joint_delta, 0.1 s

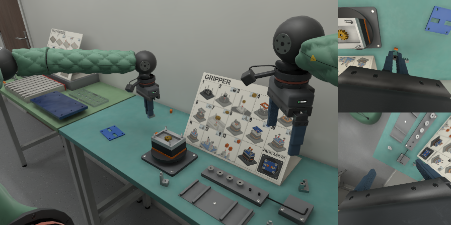R joints 111 71 -92 127 -74 100 -63, 571 -353 1153, 0 0 -100, 87 50 0, 110. L joints 97 40 -99 98 94 -85 28, 818 168 986, 0 0 -100, 48 88 0, 11. Torso joints 643. Camera 6 -388 1487, 77 44 -46, 47 -88 -5

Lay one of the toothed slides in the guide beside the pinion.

R500499500500501500500500 L510474504532513499599489 T499
